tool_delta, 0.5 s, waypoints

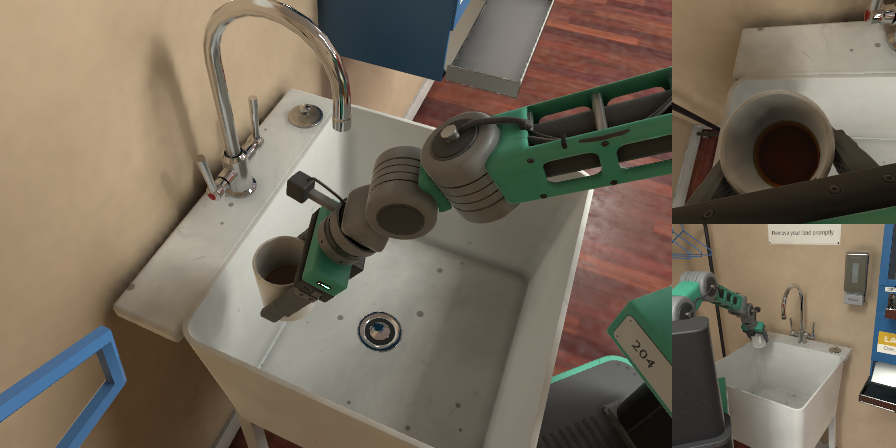R -83 626 394, -56 82 10, 18 0 98, 77. Camera 990, -1 78 62, 100 1 0

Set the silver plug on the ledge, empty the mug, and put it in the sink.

R495505502500500520490
